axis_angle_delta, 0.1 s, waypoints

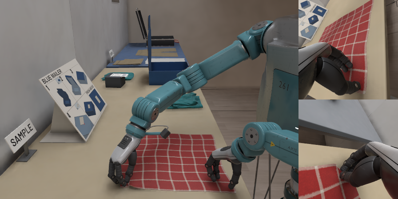R 646 -90 15, 1 1 -100, 91 42 1, 0, tips 18 43 123, 24 56 125, 5 58 125. L 370 14 20, 0 0 -100, -34 94 0, 37, tips 15 -21 125, 22 -73 125, 4 -73 125. Base. Camera 758 550 503, -27 -90 -34, -95 30 -2

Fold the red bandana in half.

right position: 0.0 0.0 -0.2; rotation: -0.51 0.86 -0.06 0.8; gripper: 0.1; thumb: 0.1 2.3 -1.1; index: -0.4 -1.8 -0.8; middle: 0.0 -0.8 -0.4
left position: 0.1 -0.1 0.0; rotation: -0.13 -0.66 0.74 0.1; gripper: 4.6; thumb: 0.0 0.5 0.0; index: 0.0 -0.4 0.0; middle: 0.0 -0.5 0.0
base: 0.0 0.0 0.0
